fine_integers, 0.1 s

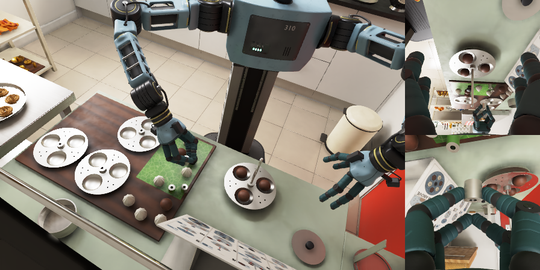R 527 -226 140, 35 60 -72, -87 50 0, 16, tips 19 -15 130, 19 17 131, -19 5 127, -19 -7 127. L 565 170 190, -10 -37 -92, 97 -26 0, 112, tips 19 66 131, 19 -66 131, -19 -66 131, -19 66 131. Base. Camera 973 -188 776, -65 -1 -76, -12 99 9
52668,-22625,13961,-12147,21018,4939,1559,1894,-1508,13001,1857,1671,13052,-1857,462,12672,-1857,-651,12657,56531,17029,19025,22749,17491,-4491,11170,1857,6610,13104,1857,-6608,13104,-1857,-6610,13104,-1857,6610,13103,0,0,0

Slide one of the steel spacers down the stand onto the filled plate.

52646,-15003,17768,-9943,21811,4154,81,1894,-90,12403,1857,-694,11979,-1857,-699,12066,-1857,542,12047,56551,17037,19017,22742,17494,-4477,11170,1857,6610,13104,1857,-6608,13104,-1857,-6608,13104,-1857,6613,13101,-24,-14,-3
